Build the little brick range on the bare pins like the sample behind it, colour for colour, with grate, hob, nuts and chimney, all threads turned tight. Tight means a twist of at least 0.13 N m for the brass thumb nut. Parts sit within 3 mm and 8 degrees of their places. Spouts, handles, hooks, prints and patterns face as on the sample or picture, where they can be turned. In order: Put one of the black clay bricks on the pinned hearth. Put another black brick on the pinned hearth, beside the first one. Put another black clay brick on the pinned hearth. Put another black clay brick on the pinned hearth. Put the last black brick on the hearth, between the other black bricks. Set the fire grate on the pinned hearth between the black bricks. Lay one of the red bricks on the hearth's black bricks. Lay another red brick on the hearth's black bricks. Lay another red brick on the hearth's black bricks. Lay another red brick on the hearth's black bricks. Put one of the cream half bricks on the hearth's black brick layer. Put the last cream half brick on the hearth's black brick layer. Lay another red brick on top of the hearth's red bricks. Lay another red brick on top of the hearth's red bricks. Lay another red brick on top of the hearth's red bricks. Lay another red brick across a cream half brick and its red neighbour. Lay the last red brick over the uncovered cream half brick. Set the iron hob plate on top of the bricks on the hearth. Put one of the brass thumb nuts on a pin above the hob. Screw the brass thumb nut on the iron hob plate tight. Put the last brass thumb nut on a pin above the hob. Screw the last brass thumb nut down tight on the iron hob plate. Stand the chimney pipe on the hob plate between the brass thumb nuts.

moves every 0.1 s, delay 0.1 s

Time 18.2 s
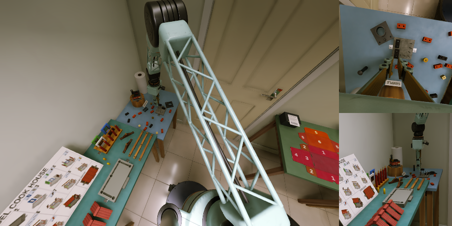C555 R467720432500600500466500406016e493542367

R500520500
R500516500
R500509500
R500504500
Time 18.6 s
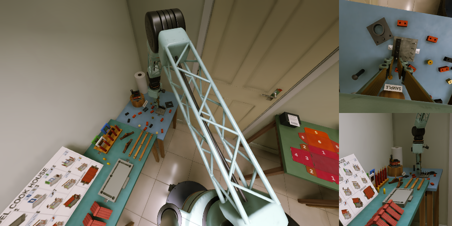C555 R467727432500600500465500406016e493546369

R500502500
hold
hold
R500501500500500500510
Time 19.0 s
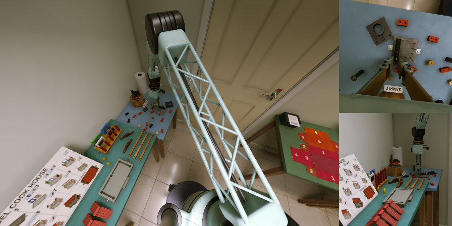C556 R467728432500600500466500406016e493547369

R500501500500500500509
hold
hold
hold
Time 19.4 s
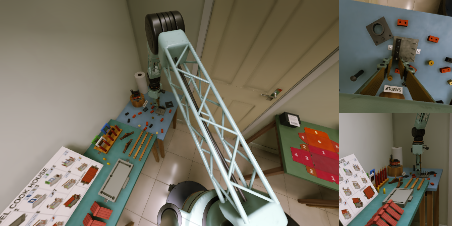C556 R467728432500600500466500406026e493547369

hold
R500499500
R500498500
R500493500
R500486500
R499479499500501500500
